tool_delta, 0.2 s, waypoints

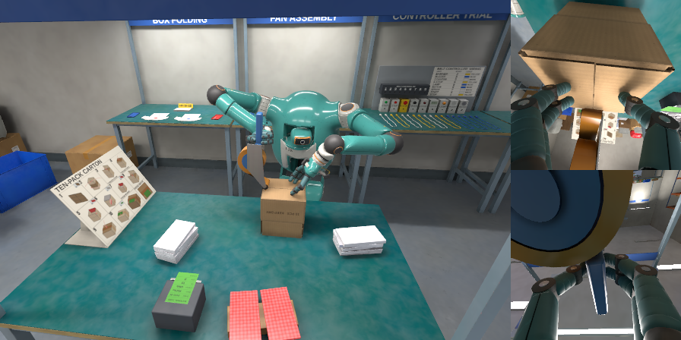R 9 370 956, -15 -24 -96, 99 -4 -14, 16, tips 0 -16 144, 12 16 147, -12 17 147. L 148 559 926, -56 82 13, -13 7 -99, 66, tips 0 42 145, 12 -43 146, -12 -40 146. Base. Camera 765, -1 46 89, 100 1 0

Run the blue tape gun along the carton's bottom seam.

R509497501501500503485t500523489i500484494m500480492 L506501508501501499498t500499500i500503500m500500500 B500500500
